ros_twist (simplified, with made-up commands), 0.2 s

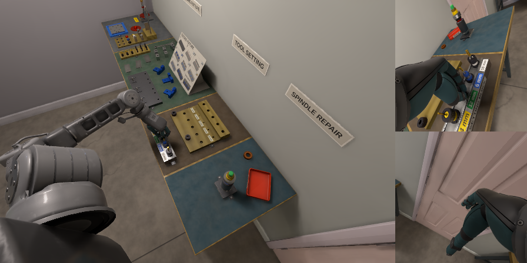R 343 -401 484, 0 0 -100, 100 0 0, 96, tips 15 -12 123, 21 106 124, 4 106 125, -13 107 122. L 237 553 64, 0 -1 -100, -72 70 -1, 6, tips 13 -35 123, 21 -46 119, 3 -65 126, -10 -43 56. Base. Head 63 56. Camera 191 63 781, 25 50 -83, 89 -45 0

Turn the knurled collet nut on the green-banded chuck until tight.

right_twist: {linear: {x: 0.000, y: 0.000, z: 0.000}, angular: {x: 0.00, y: 0.00, z: 0.00}}
right_gripper: {position: 0.096}
right_thumb: {thumb_x: 0.000, thumb_y: 0.000, thumb_z: 0.000}
right_index: {index_x: 0.000, index_y: 0.000, index_z: 0.000}
right_middle: {middle_x: 0.000, middle_y: 0.000, middle_z: 0.000}
right_ring: {ring_x: 0.000, ring_y: 0.000, ring_z: 0.000}
left_twist: {linear: {x: 0.010, y: 0.011, z: -0.003}, angular: {x: 0.04, y: 0.00, z: 0.33}}
left_gripper: {position: 0.000}
left_thumb: {thumb_x: 0.007, thumb_y: 0.126, thumb_z: 0.051}
left_index: {index_x: 0.007, index_y: -0.029, index_z: 0.011}
left_middle: {middle_x: 0.022, middle_y: -0.096, middle_z: 0.047}
left_ring: {ring_x: 0.000, ring_y: 0.000, ring_z: 0.000}
cmd_vel: {linear: {x: 0.000, y: 0.000}, angular: {z: 0.00}}
head: {pan: 0.00, tilt: 0.00}
